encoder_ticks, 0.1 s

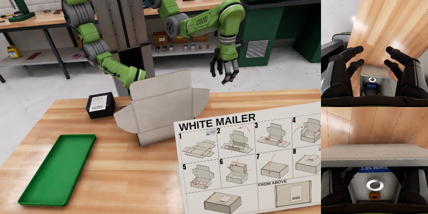R joints -17 -8 21 80 142 114 -14, 422 -90 18, 0 0 -100, -99 10 0, 79, tips 18 -49 147, 18 46 147, -18 46 146, -18 -49 146. L joints 13 -18 53 79 117 152 -77, 439 284 171, -1 0 -100, 100 0 -1, 52, tips 19 34 147, 18 -34 146, -18 -34 146, -18 34 147. Torso joints 823. Base. Camera 999 -190 601, -74 23 -63, 38 92 -10
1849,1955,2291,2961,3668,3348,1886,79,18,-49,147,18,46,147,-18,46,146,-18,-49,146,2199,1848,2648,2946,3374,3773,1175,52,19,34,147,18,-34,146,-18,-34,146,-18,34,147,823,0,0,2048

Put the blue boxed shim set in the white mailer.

1849,1955,2291,2961,3669,3346,1886,65,18,-48,147,18,46,148,-18,46,147,-18,-49,147,2199,1848,2648,2946,3374,3773,1175,53,19,35,147,18,-34,146,-18,-34,146,-18,35,147,823,0,0,2048
